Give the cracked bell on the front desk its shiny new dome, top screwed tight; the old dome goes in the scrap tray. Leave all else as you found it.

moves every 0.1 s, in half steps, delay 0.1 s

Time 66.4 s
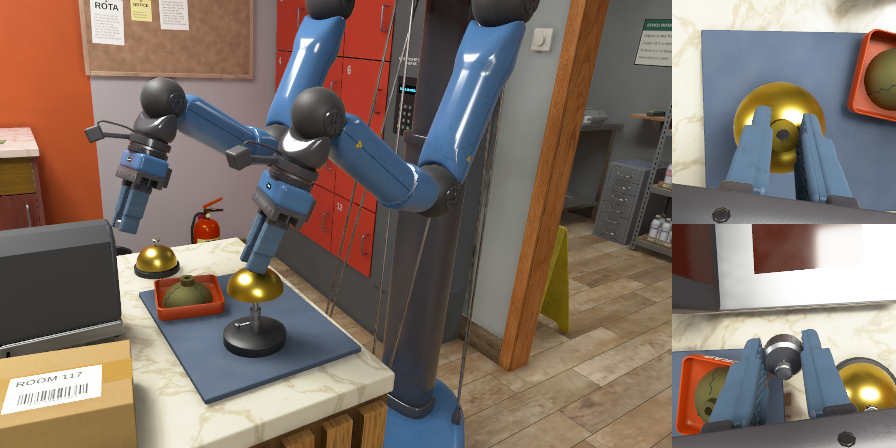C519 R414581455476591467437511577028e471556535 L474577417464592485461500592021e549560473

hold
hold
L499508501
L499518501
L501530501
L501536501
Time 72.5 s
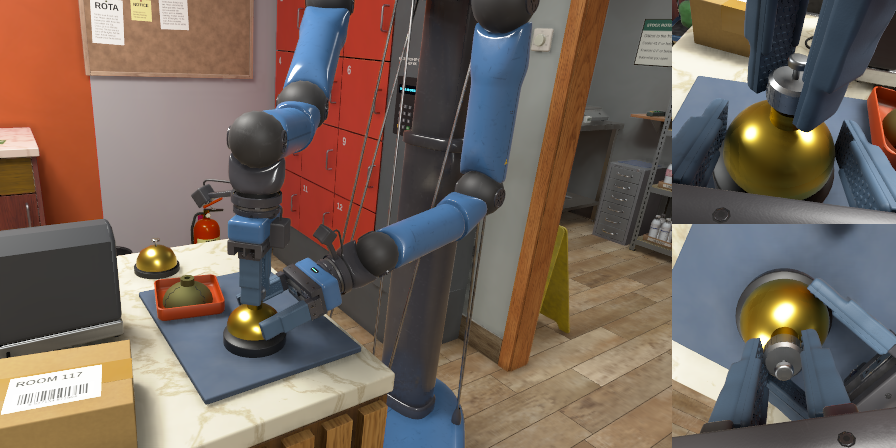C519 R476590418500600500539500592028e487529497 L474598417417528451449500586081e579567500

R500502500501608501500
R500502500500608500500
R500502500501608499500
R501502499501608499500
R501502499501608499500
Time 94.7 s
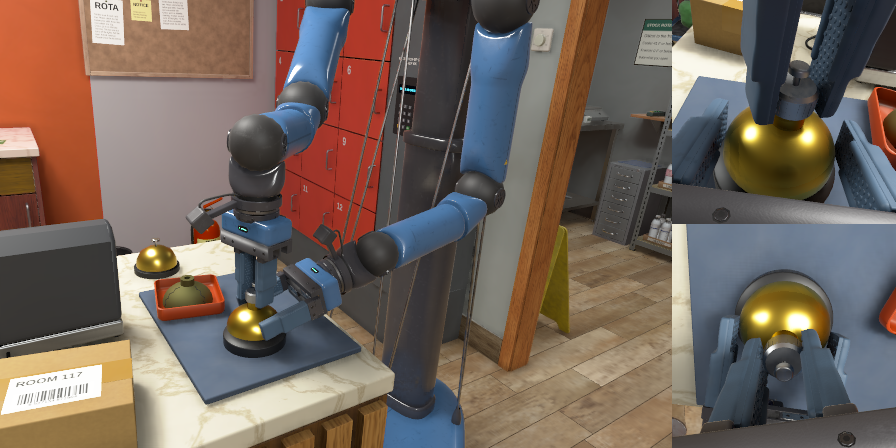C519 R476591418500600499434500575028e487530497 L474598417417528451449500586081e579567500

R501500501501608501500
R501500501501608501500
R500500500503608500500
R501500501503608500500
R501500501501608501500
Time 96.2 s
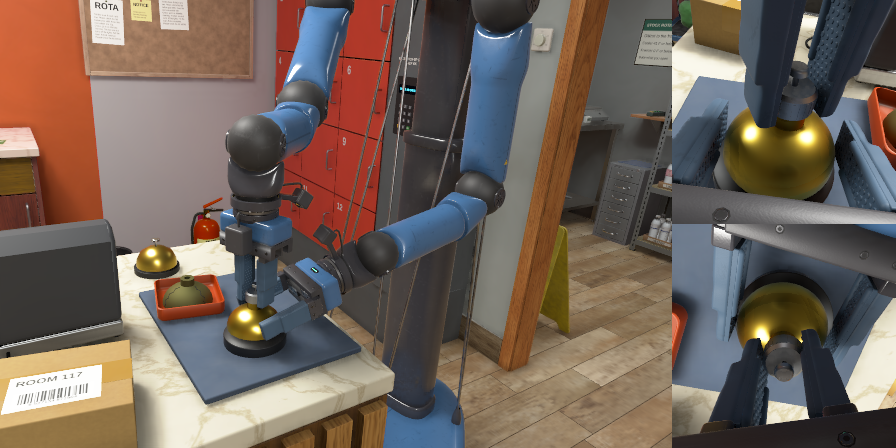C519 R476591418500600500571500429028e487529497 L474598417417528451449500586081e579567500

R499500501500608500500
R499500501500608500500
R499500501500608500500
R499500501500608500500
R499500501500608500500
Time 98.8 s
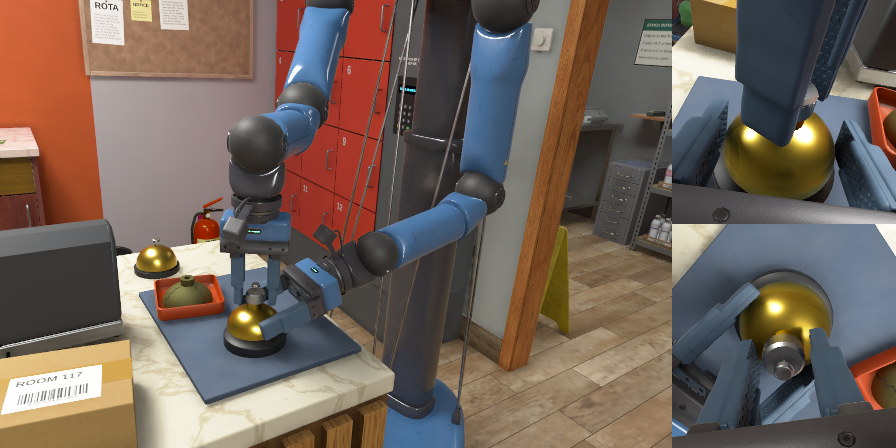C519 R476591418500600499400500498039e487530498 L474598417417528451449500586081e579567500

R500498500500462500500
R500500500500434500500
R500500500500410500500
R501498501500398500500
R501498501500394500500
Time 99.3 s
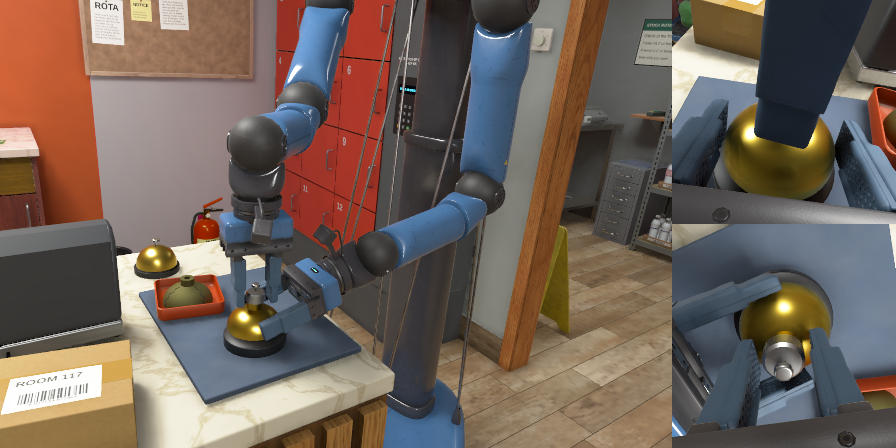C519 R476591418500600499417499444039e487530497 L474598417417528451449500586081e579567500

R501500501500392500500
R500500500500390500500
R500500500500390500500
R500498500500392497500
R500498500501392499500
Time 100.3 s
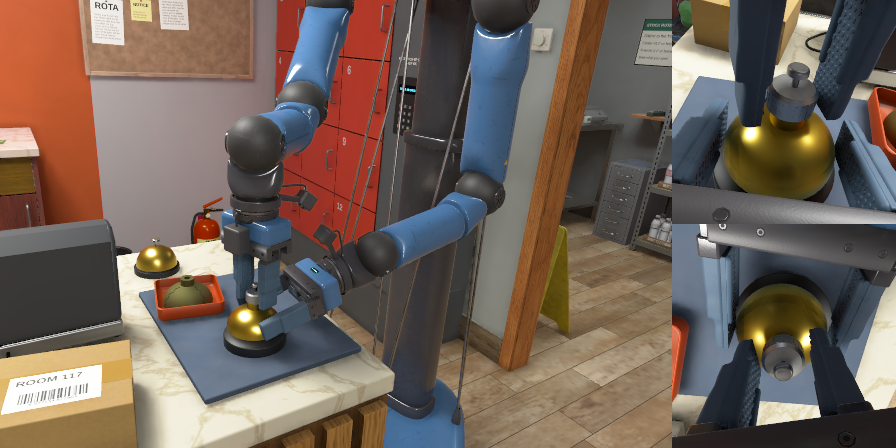C519 R476591418501600500588499453039e487529497 L474598417417528451449500586081e579567500

R500500500500390500500
R500500500500390500500
R501498501500392500500
R501498501500392500500
R500498500499392499500
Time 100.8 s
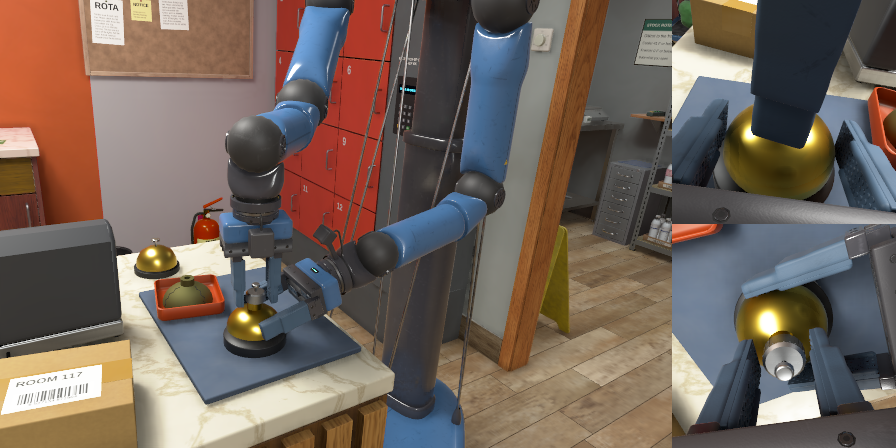C519 R476591418500600501585499552039e487528497 L474598417417528451449500586081e579567500

R500498500499392499500
R499500501500390500500
R500500500500390500500
R500500500500392500500
R501500501500392500500
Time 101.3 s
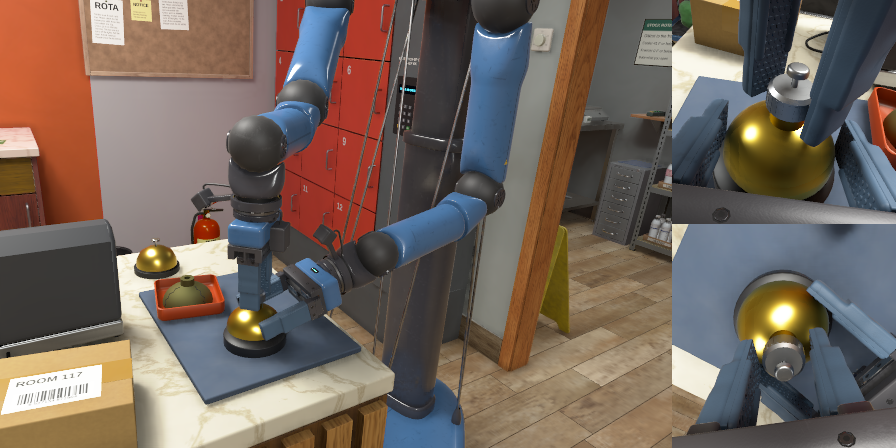C519 R476591418500600501499499600039e487528497 L474598417417528451449500586081e579567500

R501498501499390499500
R500498500499392499500
R499500501500398500500
R499500501500408500500
R500500500500434500500
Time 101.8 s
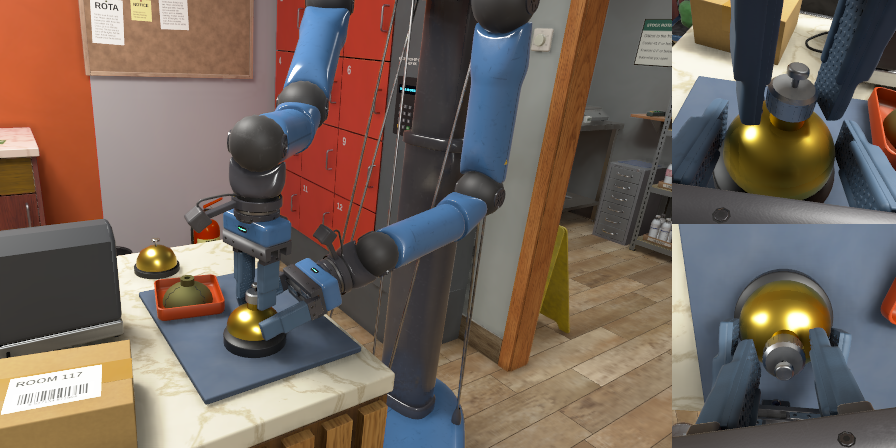C519 R476591418499600500415499553039e487529497 L474598417417528451449500586081e579567500

R500500500500462500479
R501498501500482500500
R501498501500498500500
R500500500500520500500
R500500500500544500500
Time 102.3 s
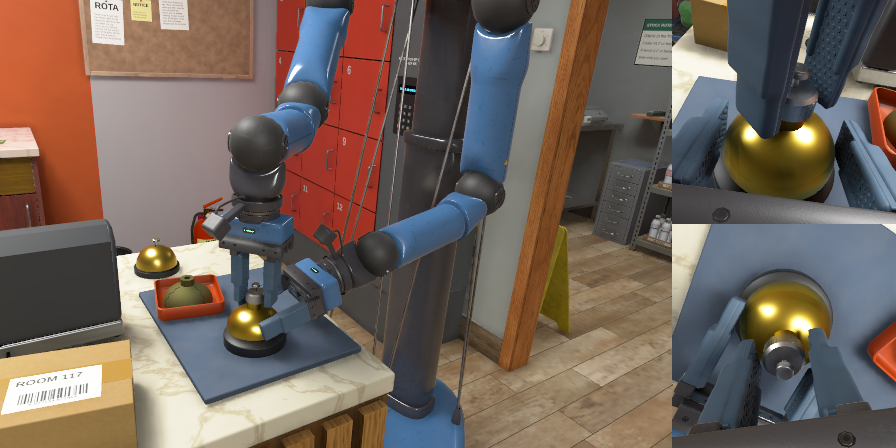C519 R476591418499600500405499532028e487529497 L474598417417528451449500586081e579567500

R500500500500572500500
R500500500500594500500
R500500500500606500500
R500500500500608500500
R500500500500608500500
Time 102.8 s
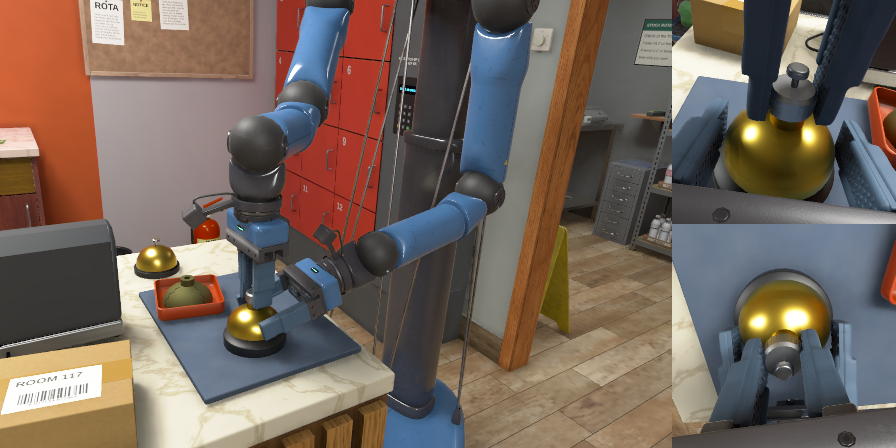C519 R476591418500600500457500590027e487529497 L474598417417528451449500586081e579567500

R500500500501610501500
R500500500501610501500
R499500501501608501500
R500500503501608501500
R500500503501608501500
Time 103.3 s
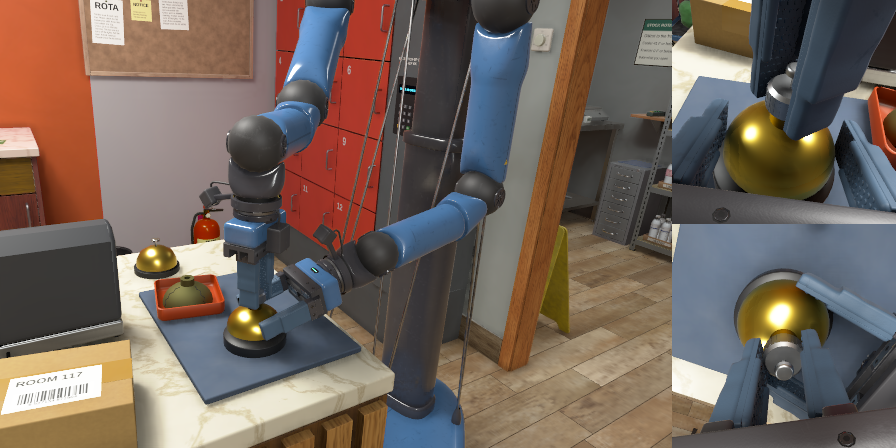C519 R476591418500600500555500583027e487529497 L474598417417528451449501586081e579567500

R500500503501610501500
R500500503503610500500
R500500503503610500500
R500500503503608500500
R500500503501608499500
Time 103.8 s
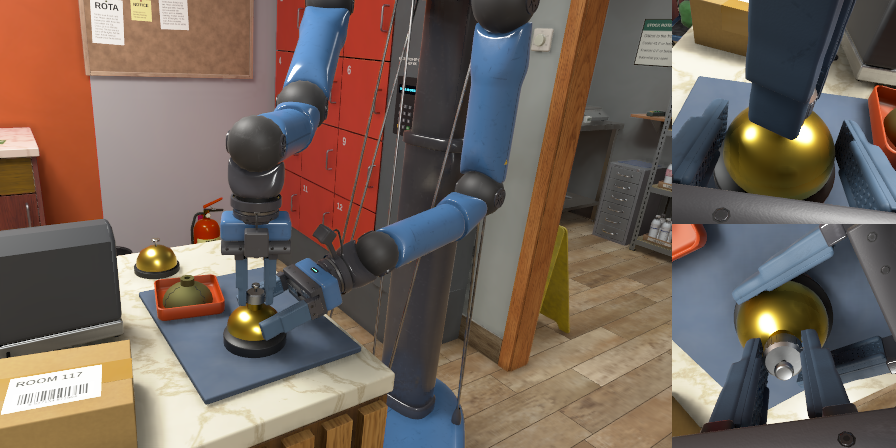C519 R476591418500600500600500495027e487529497 L474598417417528451449501586081e579567500

R501500501501610499500
R501500501500612500500
R501500501500614500500
R501500501500616500500
R501500501500616500500
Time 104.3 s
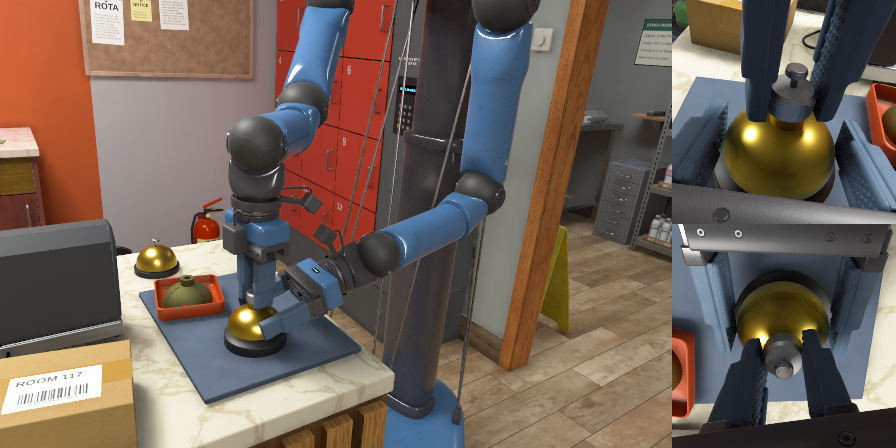C519 R476592418500600500550500413028e487529497 L474598417417528453451501587081e579567500

R500500500500616500500
R501500499500616500500
R501500499497614500500
R501500499499608501500
R499500499500584500500
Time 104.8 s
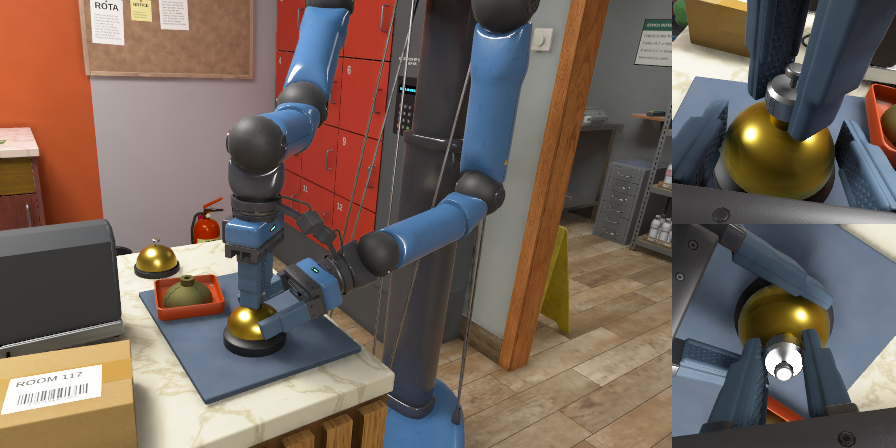C519 R476592418500600500452500412029e487530497 L474598418416528453451501587081e579567500

R500500500500554500500
R500500500500530500500
hold
hold
R499500501499514499500
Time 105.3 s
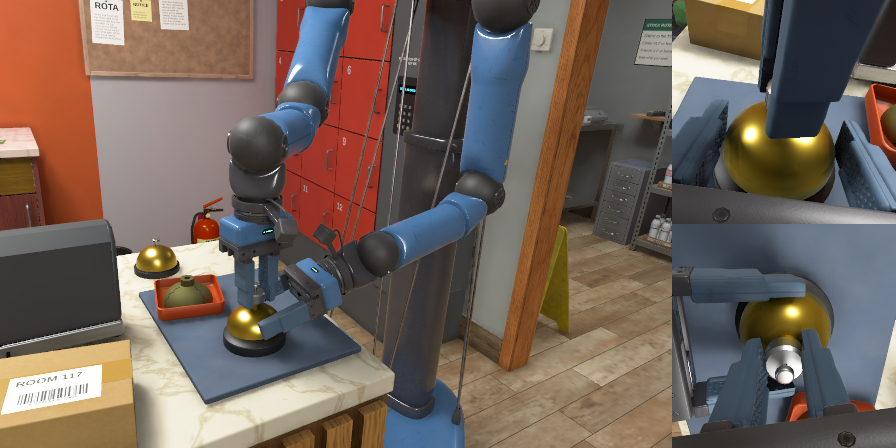C519 R476592418500600500427500432028e487529497 L474598418416528453451501587081e579567500

R499500501500524500500
R499500501500536500500
R500500500499548501500
R499500501500556500500
R499500501500558500500
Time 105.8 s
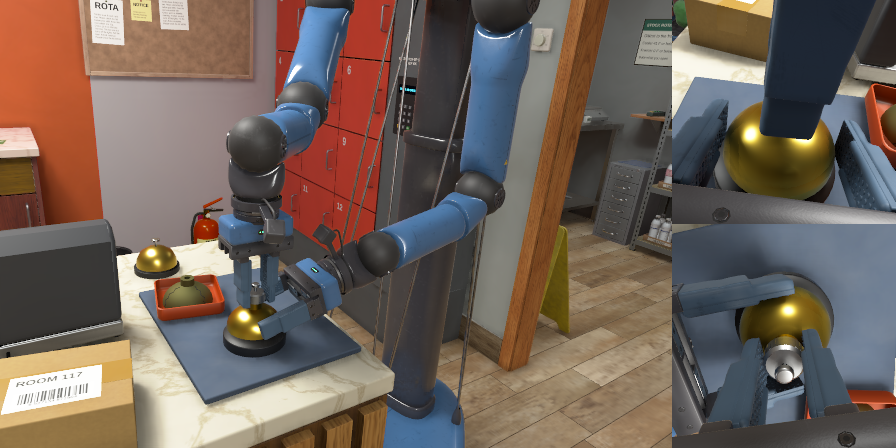C519 R476592418500600499411499454029e487529497 L474598418417528453451501587081e579567500

R501500501500556500500
R501500501500554500500
R501500501500542500500
R500500503500528500500
R500500503500516500500
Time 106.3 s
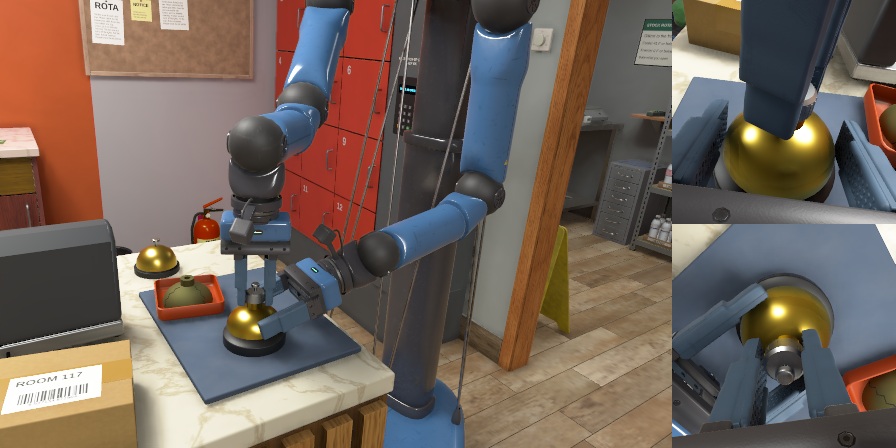C519 R476592418500600499400499492028e487530497 L474598418416528453451501587081e579567500

hold
R501500501
hold
R501500501500506500517 L503498497501496501513
hold
hold
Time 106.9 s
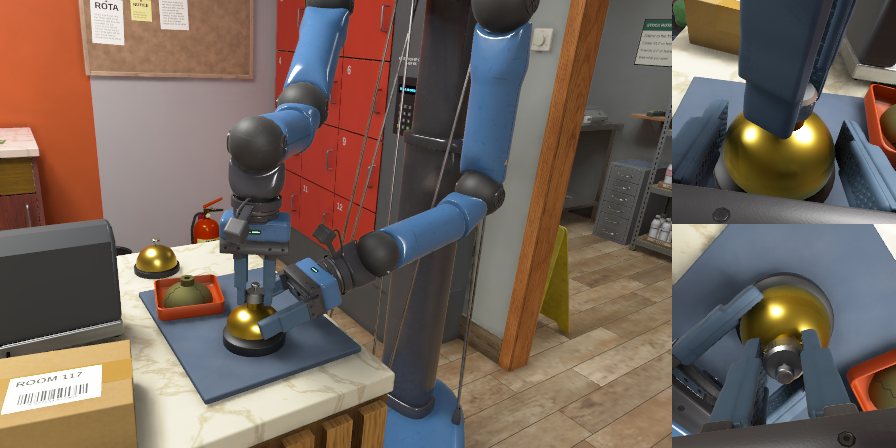C519 R476592418499600499400499496028e487530497 L474598418416528453451501587081e579567500

hold
R501498501500502500500
L501504501
R500498500 L501502501
R499490499 L507496504
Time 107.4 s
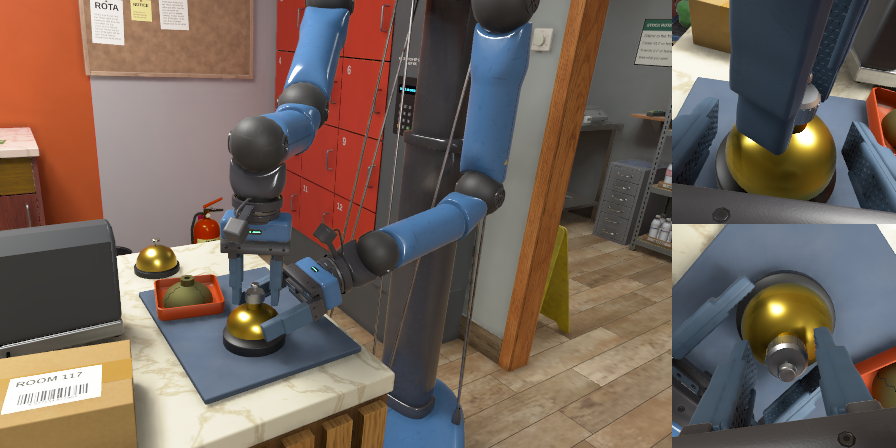C519 R476592418499600499400499498045e487530498 L474598417417528452450500586094e579567500

R499480499499500501540 L515488508
R493464499493500502540 L528478517
R486452498483500504540 L538468523
R476450497476500506540 L541462526504502493500
R469454499471500506528 L538464526508502485500
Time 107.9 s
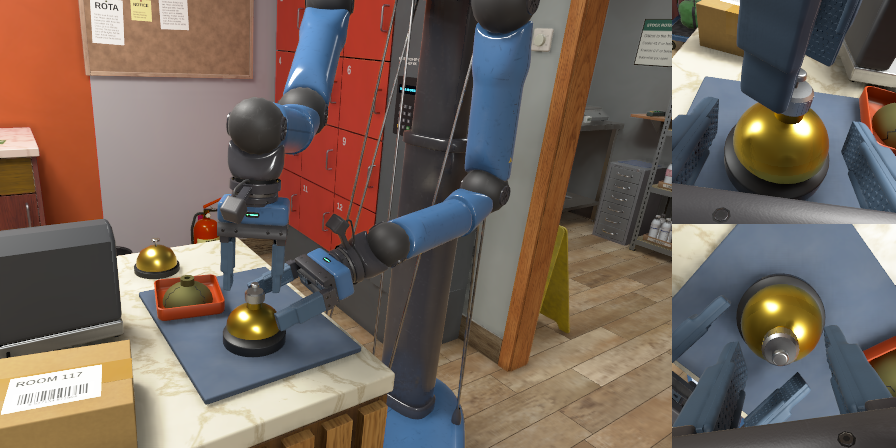C519 R474583417497600491400497498073e486536502 L481592421417529452450500587094e586566507

R464456498468502506500 L535470524512504478500
R462458498469502507500 L532476521516506474500
R462460498472500507500 L531476520517504472500
R464462498475500507500 L532476518514504472500
R474468499485500505500 L532476518513504474500
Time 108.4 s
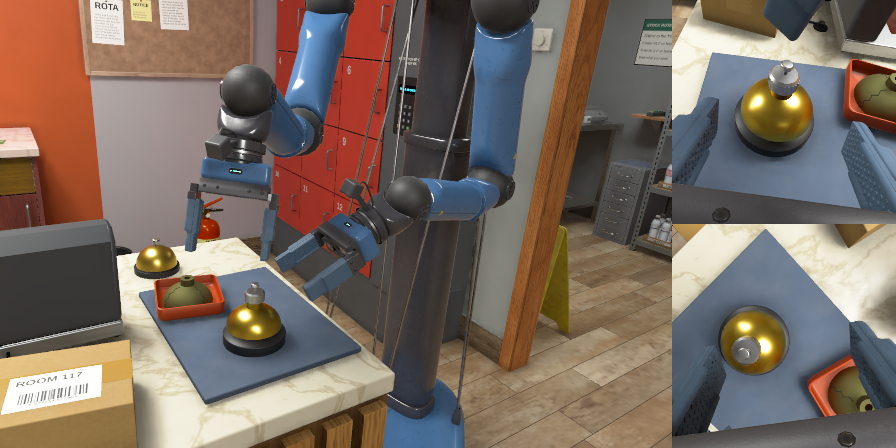C519 R464571417491593463400491500094e484545512 L490584428425552460453500588094e587566510

R483478501493500502500 L529476518512504478500
R489488501 L522480514508504488500
L512486508504502496500
L504494504
L501498501
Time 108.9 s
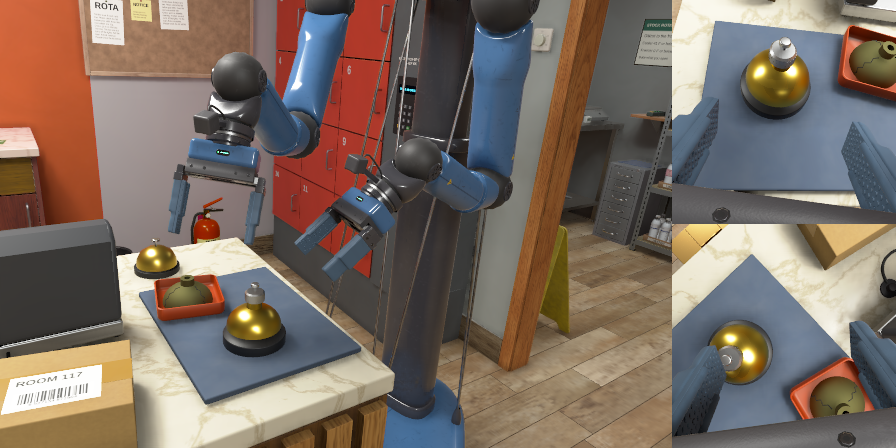C519 R460567417490590458401489501094e483545513 L496579431431565466455499590094e586566509

hold
hold
hold
hold
hold
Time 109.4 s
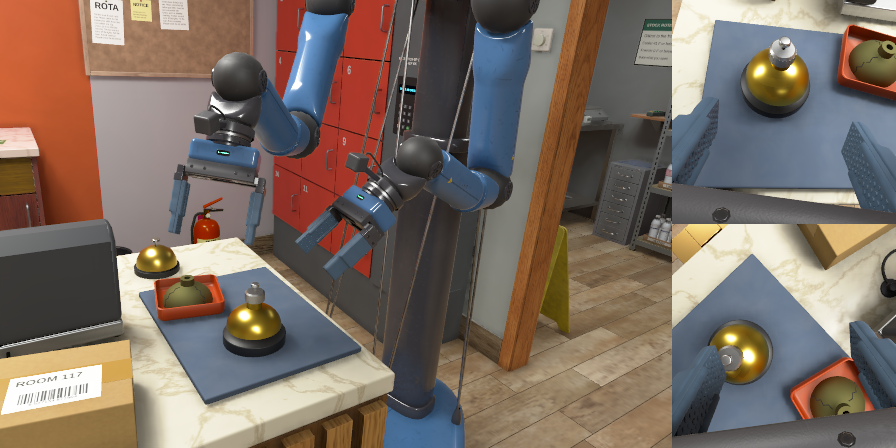C519 R460567417490590458401489501094e483545513 L496579431431565466456499590094e586566509

hold
hold
hold
hold
hold
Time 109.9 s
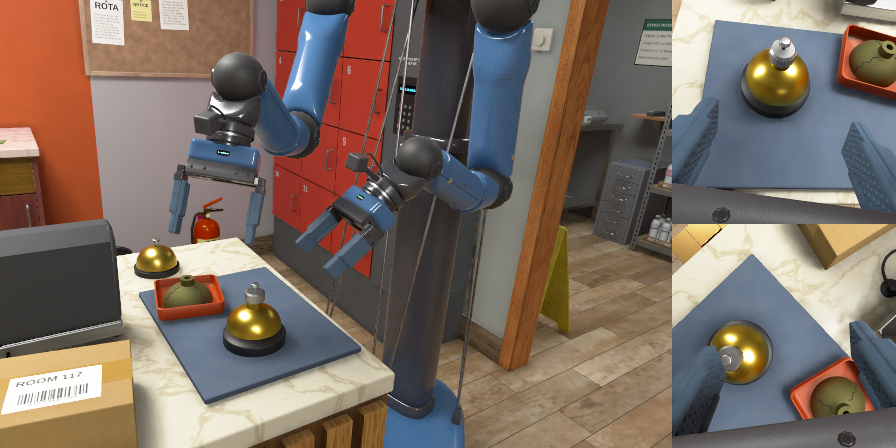C519 R460567417490590458401489501094e483545513 L496579431431565466456499590094e586566509

done
